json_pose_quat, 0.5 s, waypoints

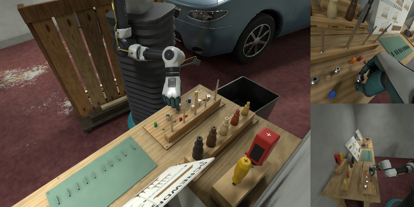R 398 -389 26, 12 4 -99, 30 -95 0, 9, tips 15 27 125, 16 60 126, 6 43 74, -10 40 66, -21 39 60. Base. Camera 654 -923 598, -43 60 -68, 85 51 -9
{"arm": {"position": [0.398, -0.389, 0.026], "rotation": [0.010, -0.986, -0.153, -0.061], "gripper": 0.009, "thumb": [0.015, 0.027, 0.125], "index": [0.016, 0.060, 0.126], "middle": [0.006, 0.043, 0.074], "ring": [-0.010, 0.040, 0.066], "little": [-0.021, 0.039, 0.060]}, "base": [0.000, 0.000, 0.000]}

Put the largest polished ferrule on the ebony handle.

{"arm": {"position": [0.399, -0.390, 0.042], "gripper": 0.000, "thumb": [0.016, 0.038, 0.122], "index": [0.017, 0.051, 0.123], "middle": [0.006, 0.044, 0.069], "ring": [-0.010, 0.040, 0.060], "little": [-0.020, 0.039, 0.055]}}
